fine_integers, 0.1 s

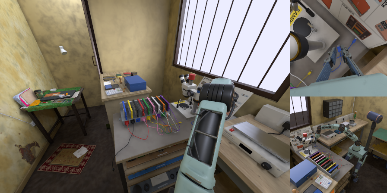R 449 -566 901, 26 -16 -95, -53 -85 -1, 20. Base. Camera 7 106 1391, 83 -27 -48, -31 -95 0
44902,-56554,90122,29071,-8407,4571,2003,0,0,0

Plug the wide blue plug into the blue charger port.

44955,-56464,89479,28981,-8368,4679,2004,19,-3,0
